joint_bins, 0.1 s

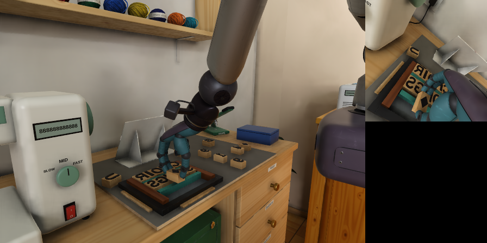R joints -65 47 -40 127 -14 -17 58, 441 165 833, 0 0 -100, 100 0 0, 38, tips 15 20 124, 23 73 125, 7 73 125, -10 43 56, -22 41 51. Torso joints 685. Base. Camera 63 521 1062, 69 -70 -20, -72 -70 -1

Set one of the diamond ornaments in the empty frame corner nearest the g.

121 130 128 127 133 131 129 61 128 128 128 128 128 128 128 128 128 128 128 128 128 128 128 128 128 128 128
